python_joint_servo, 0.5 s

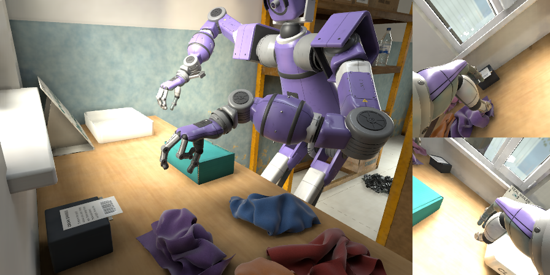R joints 39 119 -46 134 -4 -17 108, 404 -361 904, 20 3 -98, 97 13 20, 18, tips 15 30 124, 21 63 125, 4 64 126, -12 64 122. L joints 74 42 -58 113 7 -67 63, 600 131 871, 40 -1 -92, -92 4 -40, 58, tips 15 -11 125, 23 -84 126, 6 -86 125, -10 -40 66. Torso joints 381. Base. Camera 865 672 1155, -51 -80 -33, -85 53 2
right.servo_j([0.681, 2.069, -0.802, 2.345, -0.068, -0.300, 1.885])
right.gripper.move(0.018)
right.move_thumb(0.015, 0.030, 0.124)
right.move_index(0.021, 0.063, 0.125)
right.move_middle(0.004, 0.064, 0.126)
right.move_ring(-0.012, 0.064, 0.122)
left.servo_j([1.288, 0.735, -1.013, 1.975, 0.118, -1.174, 1.097])
left.gripper.move(0.058)
left.move_thumb(0.015, -0.011, 0.125)
left.move_index(0.023, -0.084, 0.126)
left.move_middle(0.006, -0.086, 0.125)
left.move_ring(-0.010, -0.040, 0.066)
torso.move(0.381)
base.move(0.000, 0.000, 0.000)

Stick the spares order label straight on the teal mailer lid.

right.servo_j([0.682, 2.069, -0.803, 2.345, -0.068, -0.298, 1.885])
right.gripper.move(0.019)
left.servo_j([1.380, 0.621, -1.001, 1.745, 0.038, -1.067, 1.103])
left.gripper.move(0.038)
left.move_thumb(0.015, -0.022, 0.125)
left.move_index(0.023, -0.070, 0.126)
left.move_middle(0.006, -0.071, 0.125)
left.move_ring(-0.010, -0.040, 0.067)
